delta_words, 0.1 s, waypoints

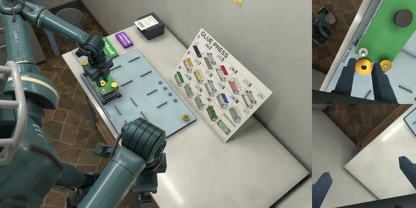R -4 618 195, 0 100 0, -7 0 100, 110. L -192 896 693, 0 100 0, 65 0 76, 27. Base. Camera 1054, 3 84 55, 100 -4 0

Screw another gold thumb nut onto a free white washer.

R right 0 L left 1 down 21 ccw 4 close 6 B500500500
